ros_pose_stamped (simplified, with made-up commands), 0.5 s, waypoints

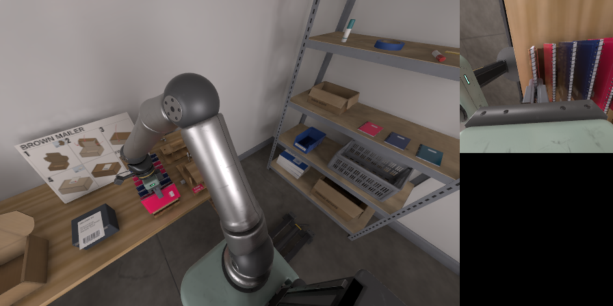R 435 143 895, -21 0 -98, 98 0 -21, 4. Base. Camera -3 102 1489, 55 -42 -72, -60 -80 0
pose: {position: {x: 0.4345, y: 0.1434, z: 0.8954}, orientation: {x: -0.704, y: -0.702, z: 0.075, w: 0.074}}
gripper: {position: 0.0038}
base: {forward: 0.0000, left: 0.0000, turn_left: 0.000}

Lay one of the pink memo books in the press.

pose: {position: {x: 0.4354, y: 0.0871, z: 0.9940}, orientation: {x: -0.674, y: -0.739, z: 0.004, w: -0.013}}
gripper: {position: 0.0000}
base: {forward: 0.0000, left: 0.0001, turn_left: 0.000}
